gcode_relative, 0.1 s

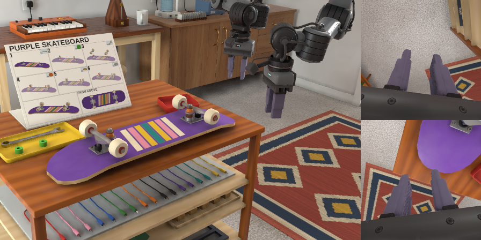R 260 -20 945, 0 0 -100, 53 -85 0, 32. L 414 271 945, 0 0 -100, -47 -88 0, 32. Base. Camera 1357 977 1411, -59 -70 -40, -77 63 4

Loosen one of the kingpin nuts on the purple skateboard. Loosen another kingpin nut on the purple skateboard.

T2 G91 G1 X-0.2 Y0.2 Z-0.3
M100 (base) 4.9 6.3 -1.4
